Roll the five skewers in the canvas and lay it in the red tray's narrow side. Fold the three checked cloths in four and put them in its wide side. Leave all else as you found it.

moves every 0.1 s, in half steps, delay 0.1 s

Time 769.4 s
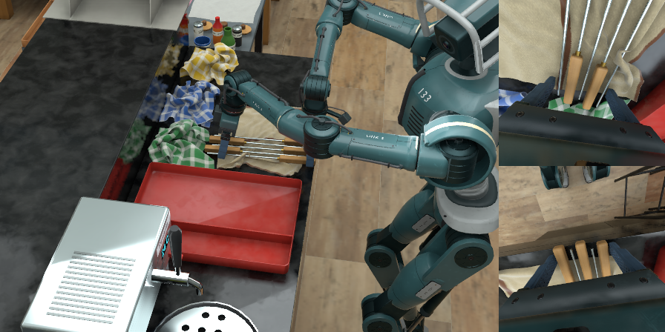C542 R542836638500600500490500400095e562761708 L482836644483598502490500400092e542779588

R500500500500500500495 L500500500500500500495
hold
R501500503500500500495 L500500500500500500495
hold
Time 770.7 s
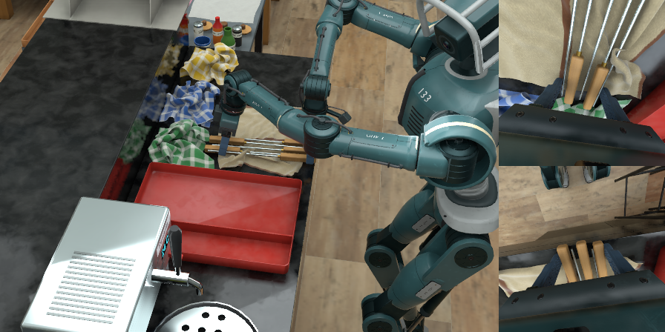C542 R542836638500600500490500400079e562761709 L482836644483598502490500400072e542779588

hold
hold
hold
R500500500500500500495 L499500502500500500495
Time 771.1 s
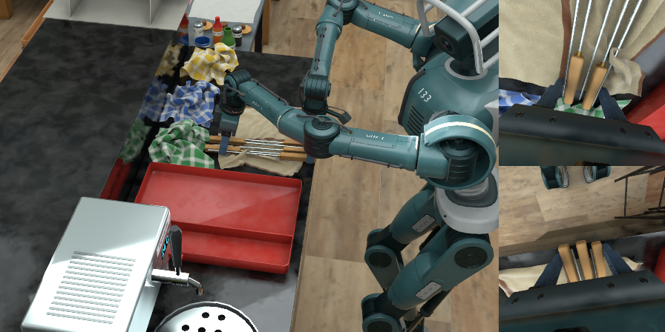C542 R542836638500600500490500400074e562761709 L482836644483598502490500400067e542779588

hold
L500500500500500500496
hold
R500500500500500500495 L500500500500500500495
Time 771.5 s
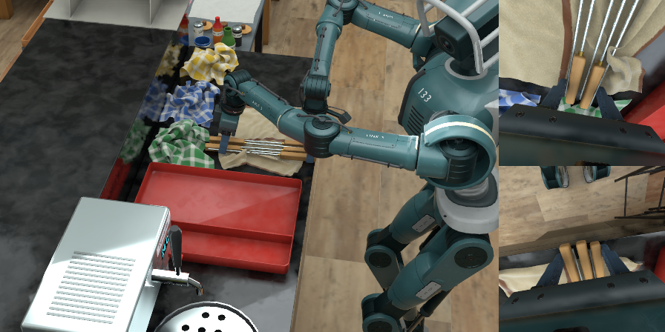C542 R542836638500600500490500400069e562761709 L482836644483598502490500400058e542779589

hold
hold
hold
R502500501500500500495 L502500501500500500495
hold
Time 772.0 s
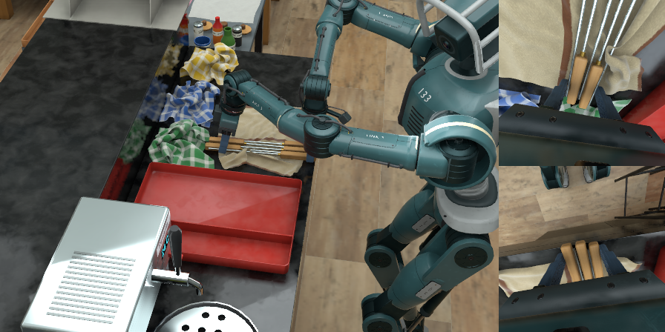C542 R542836638500600500490500400064e562761709 L481836644483598502490500400053e542779589

R500500500500500500497 L500500500500500500496
hold
R500500500500500500495 L500500500500500500495
hold
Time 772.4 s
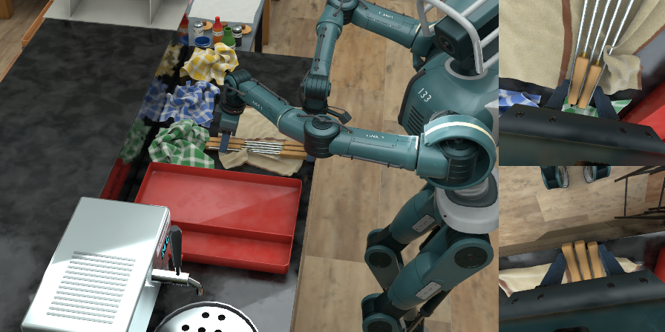C542 R543836639500600500490500400060e562761709 L482836645483598502490500400048e542779589

hold
hold
hold
hold
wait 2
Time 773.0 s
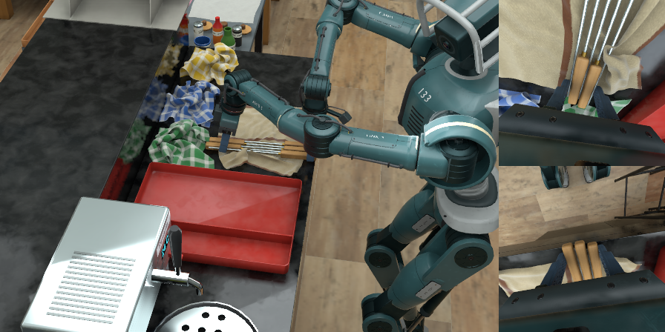C542 R543836639500600500490500400059e562761709 L482836645483598502490500400047e542779589

hold
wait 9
L499500502500500500505
hold
hold
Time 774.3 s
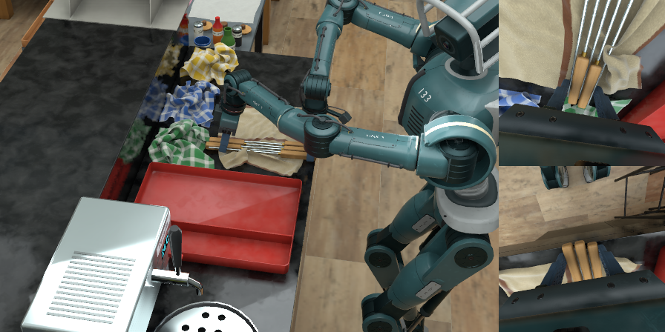C542 R543836639500600500490500400059e562761709 L482836645483598502490500400047e542779589

hold
hold
hold
hold
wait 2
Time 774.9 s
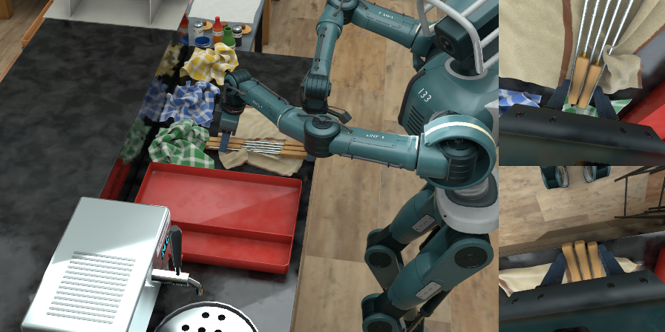C542 R543836639500600500490500400059e562761709 L482836645483598502490500400047e542779589

hold
hold
hold
hold
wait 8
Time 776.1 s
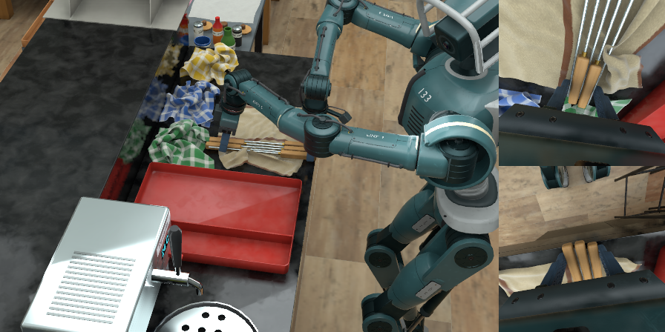C542 R543836639499600500490500400059e562761709 L482836645483598502490500400047e542779589

hold
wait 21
R500502500501500498508 L500502500500500500508
hold
R500500500500500500510 L500502500500500500510
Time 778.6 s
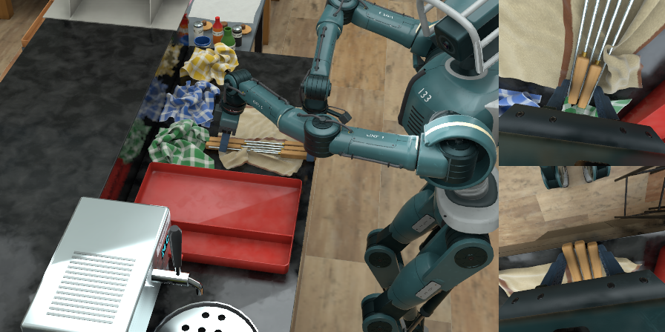C542 R543836639500600500490500401060e562761709 L482836645483598502490500400047e542779589

R499500502500500500503
R499500502 L500500500
hold
hold
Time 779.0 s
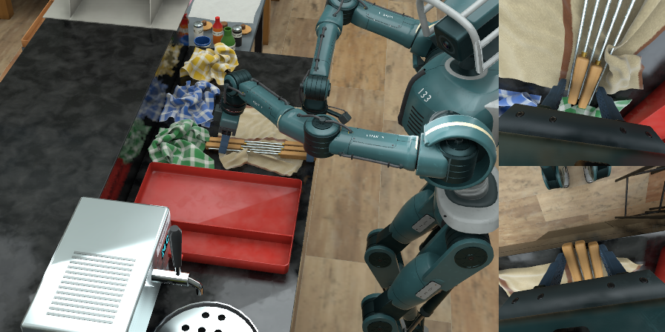C542 R543836639500600500490500401063e562761709 L482836645483598502490500400057e542779589

L500500500500500500495
hold
L500500500500500500495
R500500500500500500504
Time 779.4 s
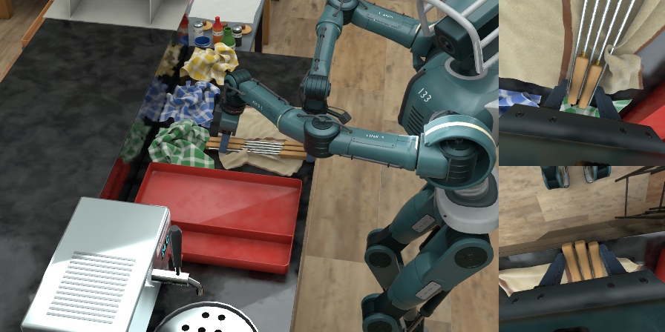C542 R543836639500600500490500401063e562761709 L482836645483598502490500400049e542779589

L500500500500500500505
hold
hold
hold
R500494500 L500494500
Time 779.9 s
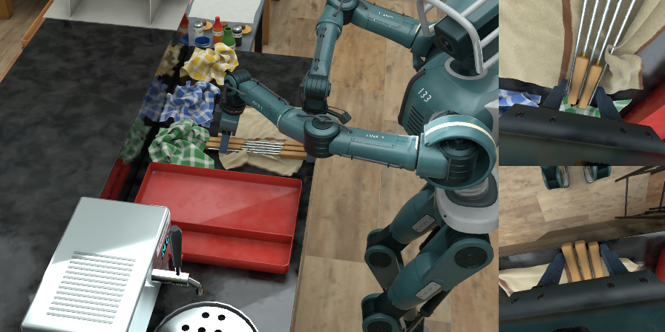C542 R543836639500600500490500401067e562761709 L482836645483598502490500400054e542779589

R500488500 L500486500
R500480500 L500476500
R500472500 L500470500
R500470500e507478500 L500470500
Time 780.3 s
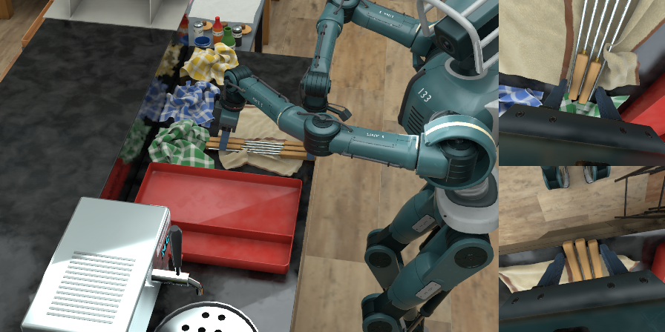C542 R543833639500600500490500401067e563760709 L482832645483598502490500400054e542778589

R500474500500500500496 L500474500500500500497e502480501
R501482496500502500500 L501480496499494497500
R497486491500506500495 L503486492501486496495
R493490486500510500495 L503494488502482494500
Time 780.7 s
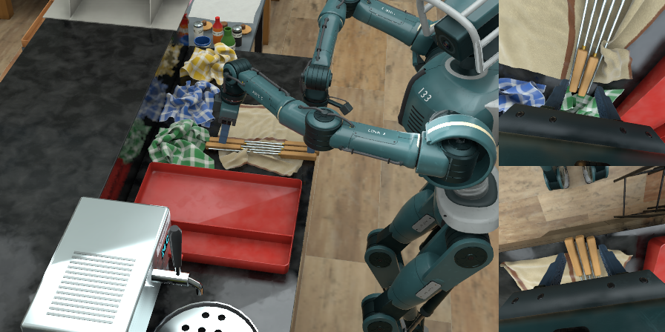C542 R543828638500600500489500401063e564756709 L482827644483599501492500400051e542774589

R490490479500510500495 L502494479502482494497
R487492472500510500495 L503494471500482493500
R485494468500510500495 L505494467500482493496
R485494465500510500495 L506494466502482494500
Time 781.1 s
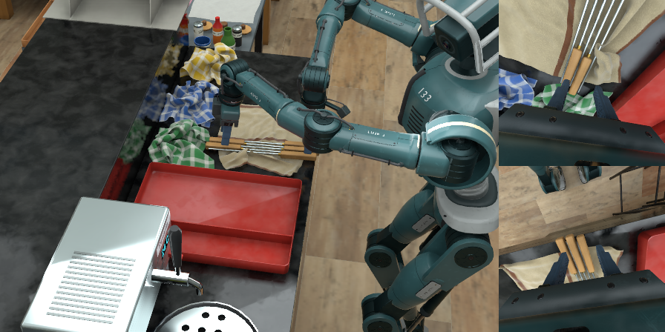C542 R540826633500600500481500402050e562755704 L483825639489599500507501400042e541773586

R484494463500508500495 L503494463502482494497
R484494460500508500495 L504496462500484493500
R483496462500510500495 L506498463500484493497
R483496464499510502495 L506498466500482493500
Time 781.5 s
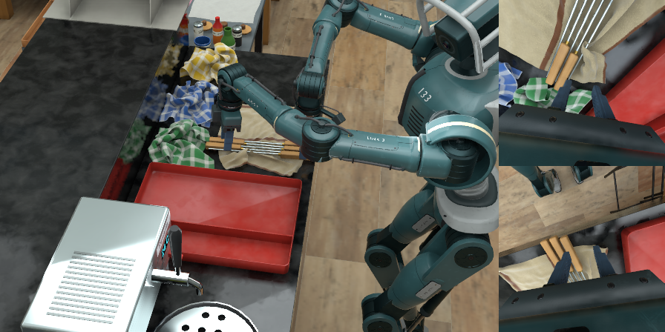C542 R537824625500600500474500403041e560755696 L484824631493600500520501402036e540773579

R486496467499510502495 L504498469502482494497
R489496473500508500496 L505498475502482494500e496494481
R490496479500508500500e499498477 L505498479500482493500
R495496487500506500500e500492486 L501496488499488494500
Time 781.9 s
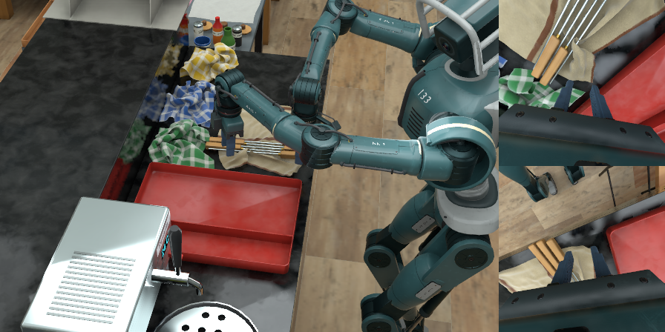C542 R534824618500600500468500405034e558756689 L485824625498600500534500406033e539773572

Re501494496 L501498496
hold
hold
hold
hold
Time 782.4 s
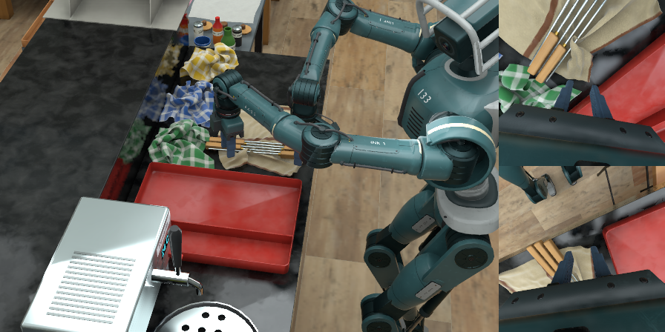C542 R534823617500600500466500406034e558755687 L485823624500600499537500407033e539772572

R501500496 L501500496 B501498500
R501500491 L503500492 B502497500
R502500489 L504500491 B502495500
R503502488 L503500488 B503494500
R506500485 L504500483 B504492500
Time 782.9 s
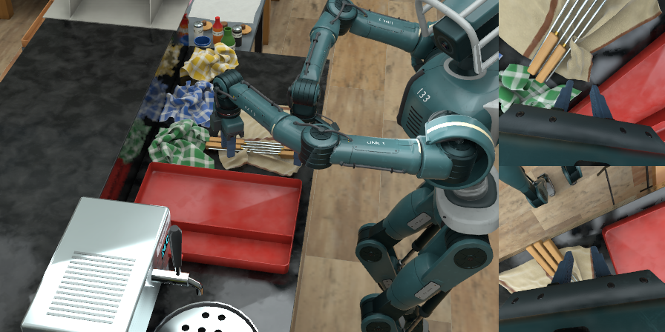C542 R533823617500600501466500406034e558756687 L485823624500600499537500407033e538772571

R505500482 L505502482 B504491500
R506500480 L507502478 B505490500
R509500477 L509500477 B505490499
R508500474 L508500474 B506489499
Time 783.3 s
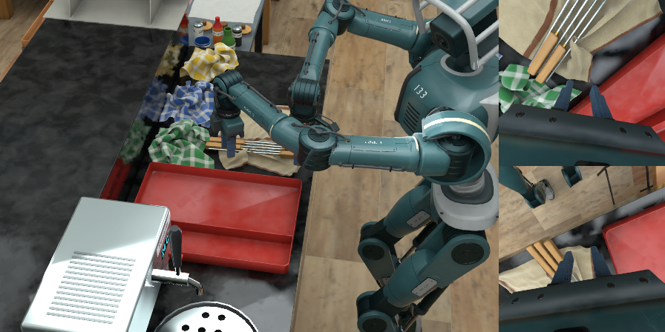C542 R534823617500600500466500406034e556756687 L485823624500600499537500407033e537773570

R508500474 L509500472501498498500 B506487500
R509500472 L509500472 B507486500
R510500471 L509500472500500500500 B507486500
R509500470 L509500470 B507486500
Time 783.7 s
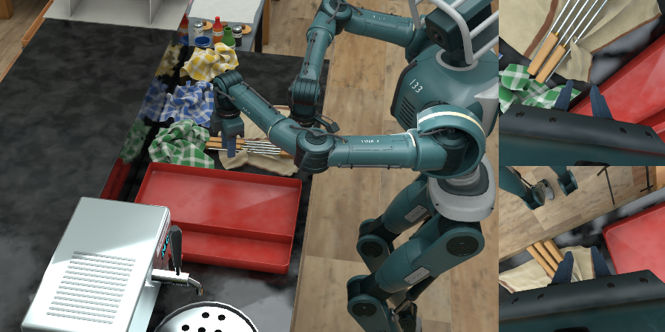C542 R534823617500600500466500406034e554756688 L485823624500600500538500407033e536773568

R509500470 L510502468 B507486500
R510500468e504496473 L510502468 B507485499
R509500470 L509500470 B507485499
R510500471 L509500472 B507486500
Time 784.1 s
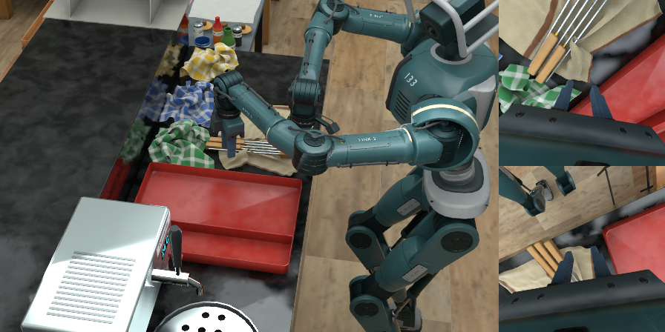C542 R534823617500600501466500406034e553756689 L485824624499600500537500407033e535774568

R510500471 L509500472 B507487500
R509500470 L509500470 B507487500
R508500474 L509500472 B506487499
R509500477 L509500477 B506488499
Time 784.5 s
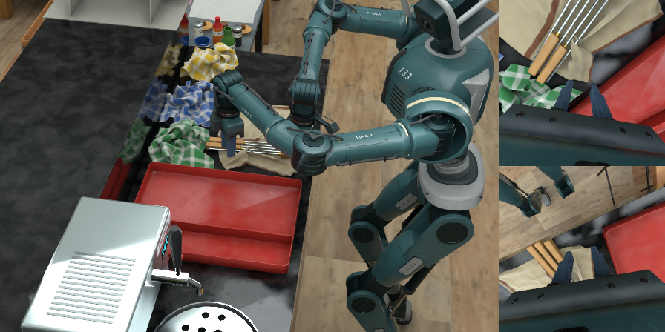C542 R534823617500600501465501406034e551757689 L485823624499600500537500407033e534774567

R506500477 L507500478 B505489500
R505502479 L505500479 B505491500
R505500482 L506500480 B504492500
R505500486 L506500485 B503493500
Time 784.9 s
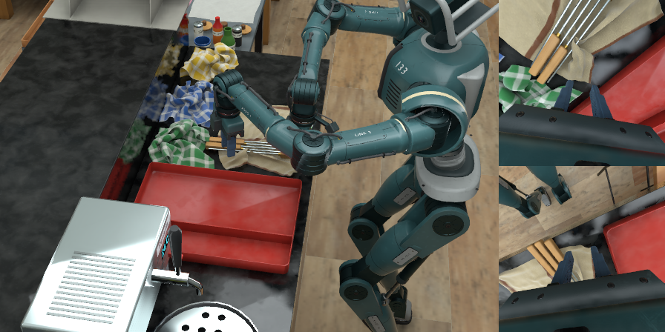C542 R534823617500600501465501406034e550758690 L485823625499600500537500407033e534774568

R503500488 L503500488 B503494500
R502500489 L503500492 B502495500
R502500494 L502502494 B502497500
L501500496
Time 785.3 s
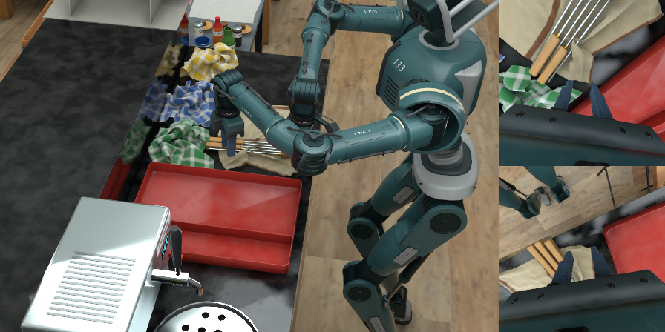C542 R533823617500600500465500406034e550758690 L485823625499600500537500407033e534774568

R501500498
hold
hold
L500500500
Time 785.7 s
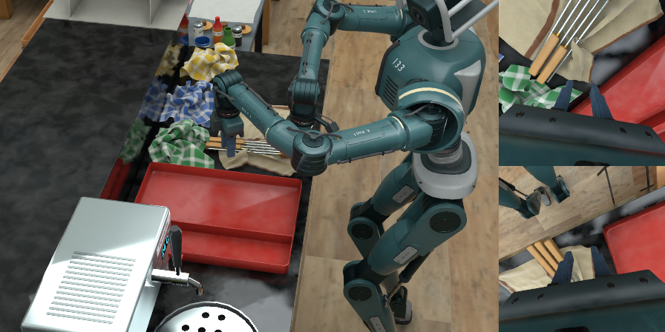C542 R534823617500600500465500406034e550758690 L485823624499600500537500407033e534775568

R494506501500502500500 L501506498500496500500
R489514502500504500500 L501514496500492500500
R483520503500506500500 L501520496500492500500
R479524503500506500500 L502524494500492500500
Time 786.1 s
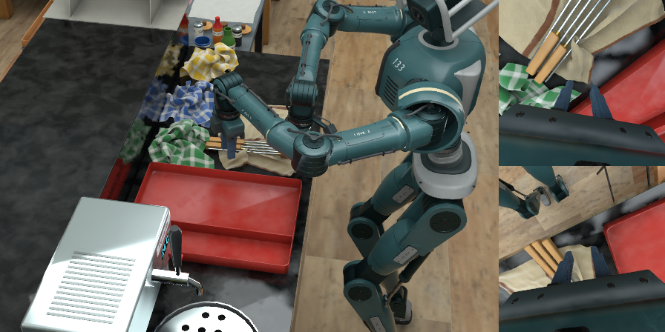C542 R532825618500600500464500407034e550759690 L485825624499600500540500408033e534775568

R479526503500506500500 L502526494500490500500
R481526504500506500500 L502526494501490498500
R483526503500506500500 L501526496501492498500
R489524502499506502500 L499526497500492500500
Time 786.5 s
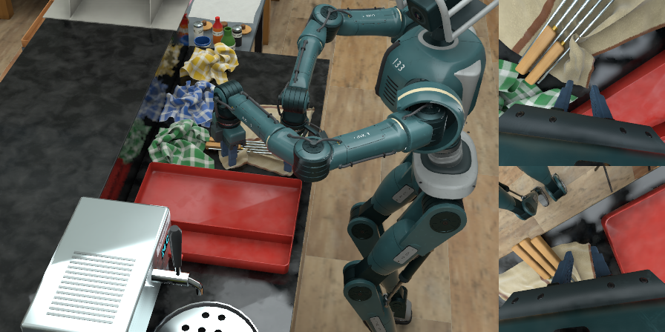C542 R527831618500600501459501409034e549763689 L485831623500600500547500412033e535778566

R496522499 L501522498
R497520501 L501520498
R500518500 L500518500
R500516500 L500516500
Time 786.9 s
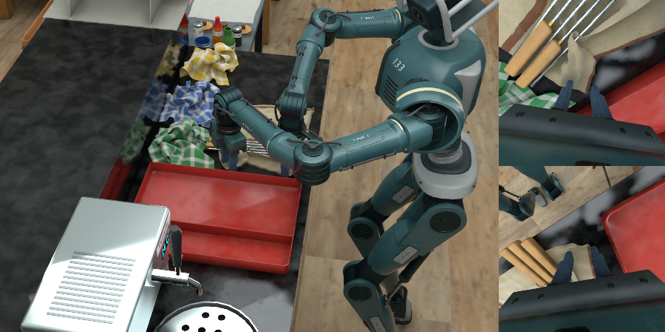C542 R526836618499600500457500410034e549766689 L486836622500600500549500413033e535780566

hold
L500502500
hold
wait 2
R501502503500500500495 L499502502500500500495
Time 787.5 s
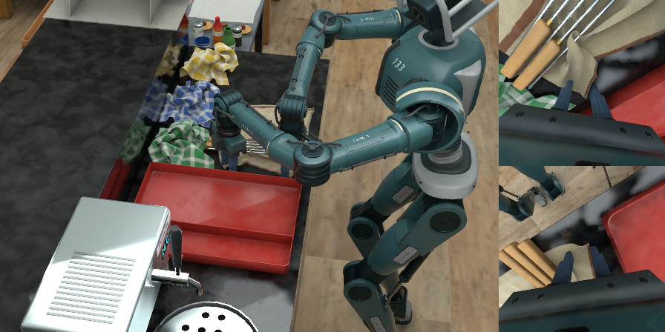C542 R526837618499600500457500410034e549767689 L486837622500600500549500413033e535781566

R502502504 L497502505
R501500506500500500495 L496502507500500500495
R503502507 L497502505500500500495
R503502507500500500495 L497502505500500500495
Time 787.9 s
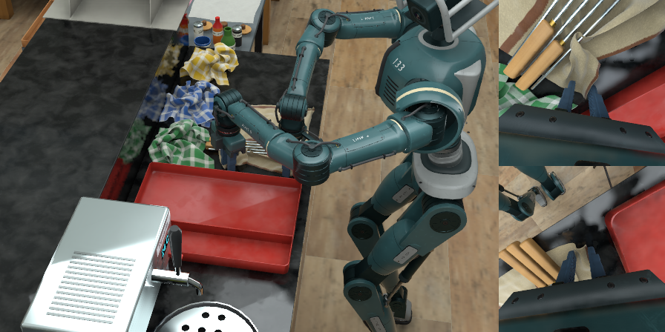C542 R527837619499600500457500410024e548767690 L485837623500600500549500413023e535781567

L498502506498500499495
R502502504501500498495 L498502506498500499495
R503502507 L497502505500500500495
R501502506498500499496 L497502505500500500495
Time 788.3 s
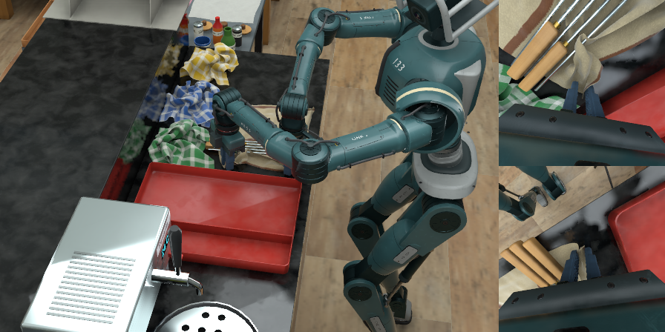C542 R527837620500600500457500410014e548767691 L484837624500600500549500413013e534781568

R501500503 L498502503500500500496
R502500501500500500497
L498502499500500500497
R500502500
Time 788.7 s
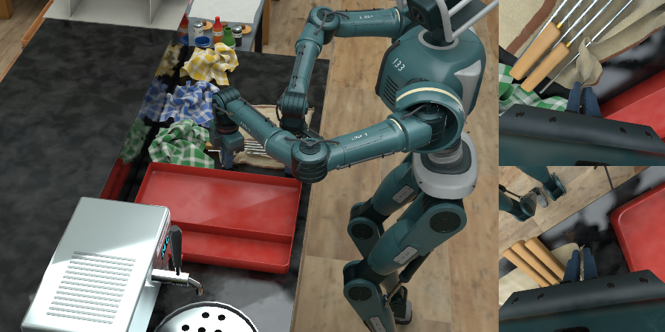C542 R528837621500600500457500410008e548767692 L484837625500600500549500413004e534781569

L500502500
R500502500500500500497 L499502502
R500502500500500500505 L499502502500500500497
R499502502500500500505
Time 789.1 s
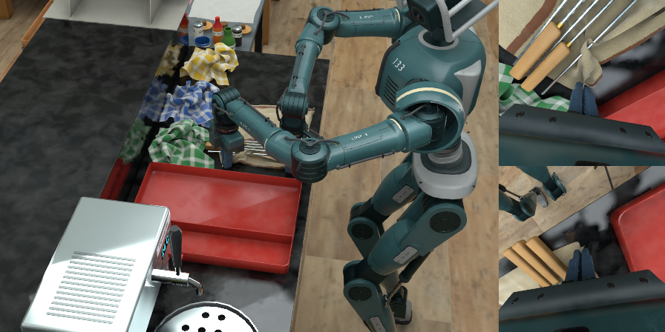C542 R528837621500600500457500410004e548767692 L484837625500600500549500413002e534781569

hold
R500502500 L500502500500500500505
hold
hold
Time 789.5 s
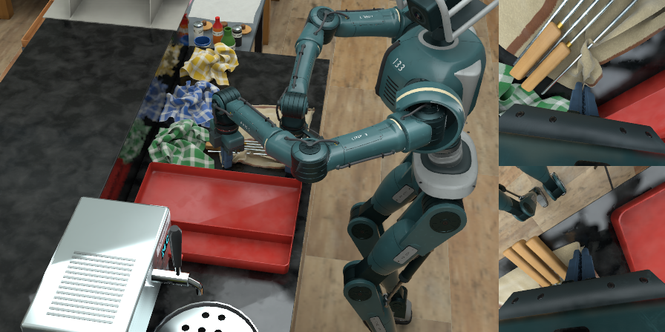C542 R528837621500600500457500410003e548766692 L484837625500600500550500413002e534781569

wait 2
R501494503e502488501 L499494502500504500500
R501488506500498500500 L498488506500508500500
R502482508 L499480509500508500500
R503476509 L499476512500508500500
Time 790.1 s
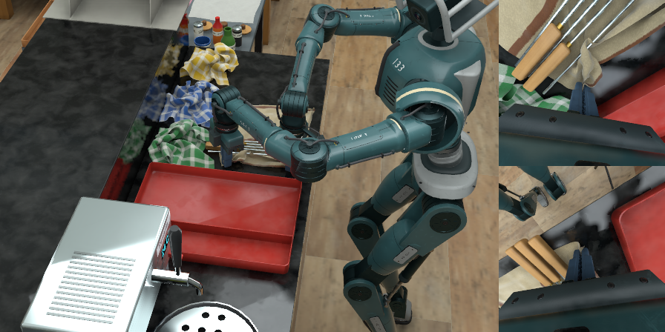C542 R528836622500600500458500409003e548765693 L484836626500600500547500412002e534781570

R504476512500498500500 L499476512500510500500
R504478512 L499478512498510499500
R503480514494498501500 L500480514493510500500e492480519
R504482515489498502500 L499482519487512501500
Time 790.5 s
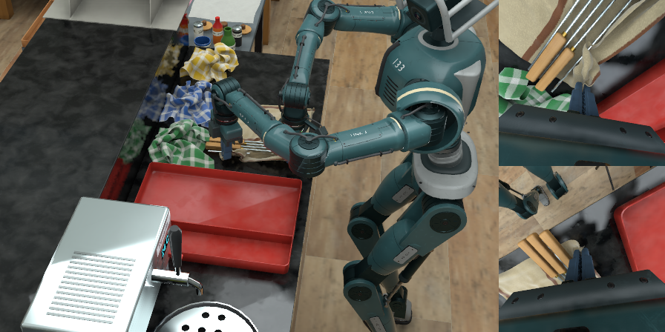C542 R529831624500600500459500409003e548762696 L484831628500600499541500409002e533779572

R508482520484496502500 L500484522484512502500
R508482520484496502500 L501484523484512502500
R505486518486498503500 L502486518486512503500
R504490512486498503500 L500488514486512503500
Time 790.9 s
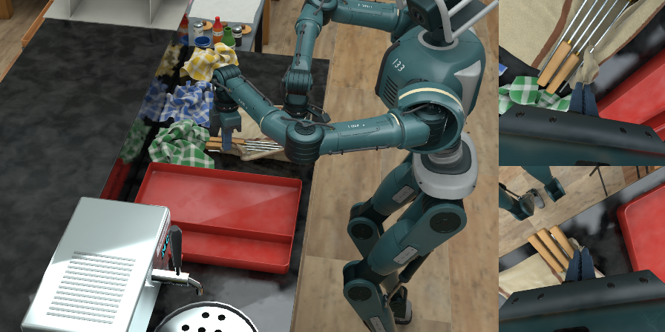C542 R530827628499599489461490408003e547760707 L484827633499599489532490406002e530775579

R504494505 L500494507
L501498503
R500500500500500500500 L500500500500500500500
hold
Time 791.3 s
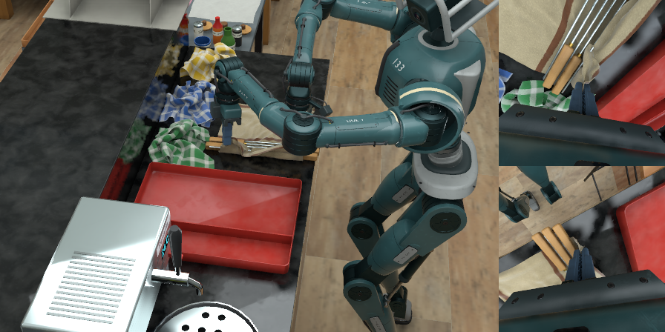C542 R530826630498599483462484409003e547759712 L484826635497598483527484405002e529773583

hold
hold
R502500504491496503500 L499500504490506500500
R506500509479494505500 L498500511479510498500
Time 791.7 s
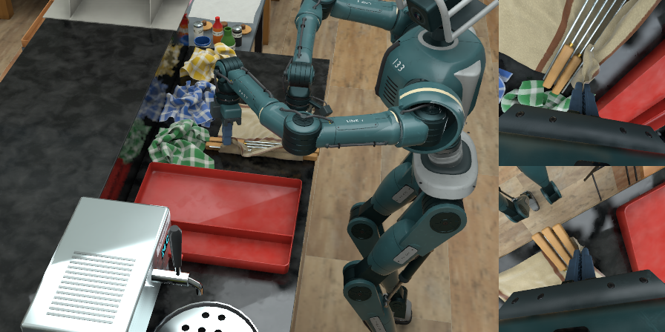C542 R530826630498599483462483409003e547759712 L484826635497598483527484405002e529773584

R508500517477494506500e504506558 L498498518477512499500
R508500520478494504500 L496498519476514500500
R509498518478494504500 L496498519477514501500
R508500520478494504500 L497500522477512501500
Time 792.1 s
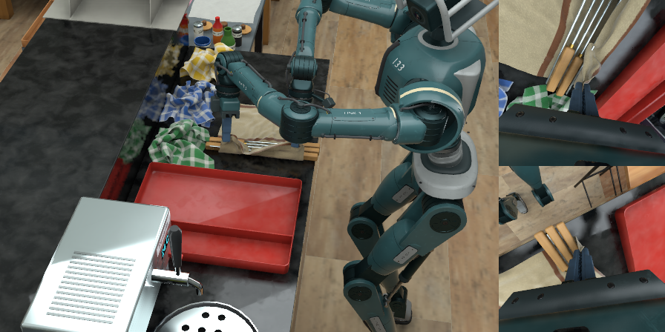C542 R532826633495594468467468411003e547761724 L483825638496594468518469407002e528772594

R505502521478496504500 L499502523476510500500
R506506519478498504500 L500506522476508500500
R506510519479498505500 L500510522478506500500
R505514518478496507500 L501512520478506500500
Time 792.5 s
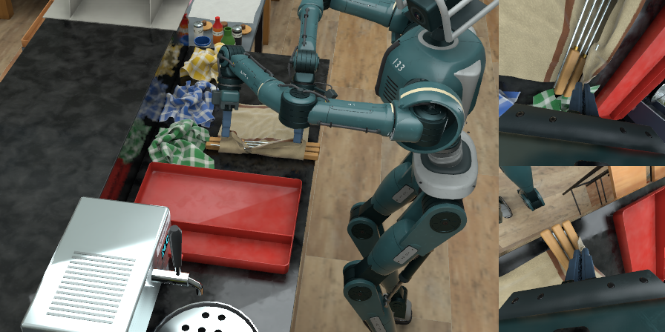C542 R533826637493587452471452417003e550766738 L483826643493587451511452413002e528772607

R504512515477496506500 L500512517476506500500
R504508512479498505500 L500508514477506501500
R503504507489500502500 L500504507487504501500
hold
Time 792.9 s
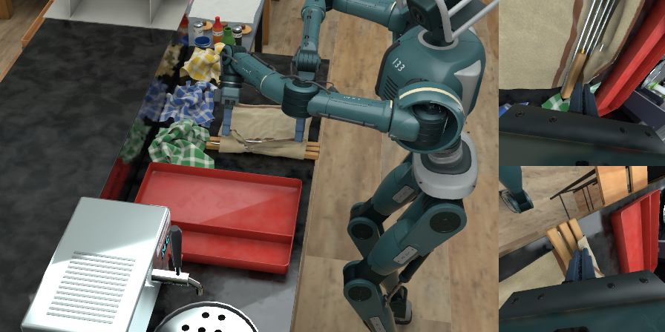C542 R534828641491578438475438426003e554774748 L483828647491578438507438422002e531775620

hold
hold
hold
hold
